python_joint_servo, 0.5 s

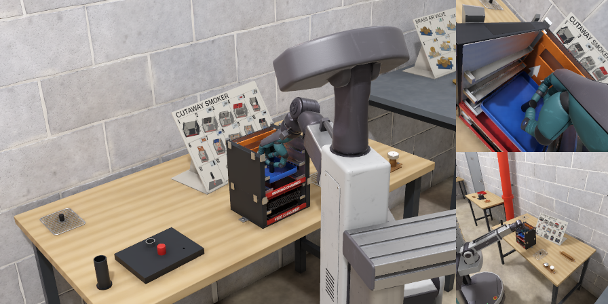R joints -1 110 109 21 -82 -33, 675 84 149, -4 0 -100, 81 59 -3, 0, tips 18 34 104, 19 60 105, 7 33 70, -7 29 64, -17 31 57. Torso joints 448. Base. Camera -898 577 959, 89 -20 -41, -24 -97 -6
arm.servo_j([-0.011, 1.926, 0.109, 0.360, -1.426, -0.572])
arm.gripper.move(0.000)
arm.move_thumb(0.018, 0.034, 0.104)
arm.move_index(0.019, 0.060, 0.105)
arm.move_middle(0.007, 0.033, 0.070)
arm.move_ring(-0.007, 0.029, 0.064)
arm.move_little(-0.017, 0.031, 0.057)
torso.move(0.448)
base.move(0.000, 0.000, 0.000)

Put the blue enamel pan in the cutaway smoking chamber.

arm.servo_j([-0.012, 1.895, 0.104, 0.353, -1.407, -0.580])
arm.move_thumb(0.017, 0.039, 0.100)
arm.move_index(0.020, 0.051, 0.100)
arm.move_ring(-0.008, 0.029, 0.063)
